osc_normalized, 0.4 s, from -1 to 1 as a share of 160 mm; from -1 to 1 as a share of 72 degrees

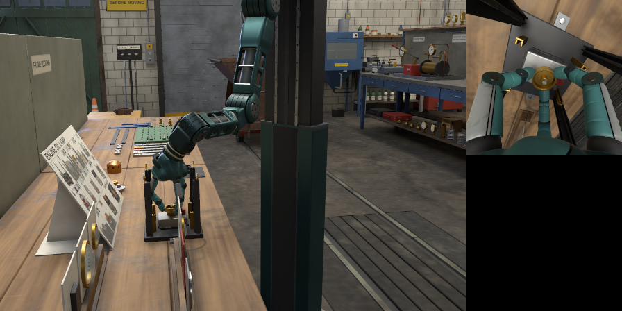R 485 2 69, -8 -7 -99, -69 73 0, 33, tips 0 -26 151, 22 13 151, -21 12 151. Base. Camera 1306 969 517, -73 -65 -23, -66 75 -1

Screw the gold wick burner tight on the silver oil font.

[0.003, -0.003, 0.000, 0.000, -0.001, -0.204, 0.75, 0.000, 0.000, 0.000, 0.000, 0.000, 0.000, 0.000, 0.000, 0.000, 0.000, 0.000, 0.000]
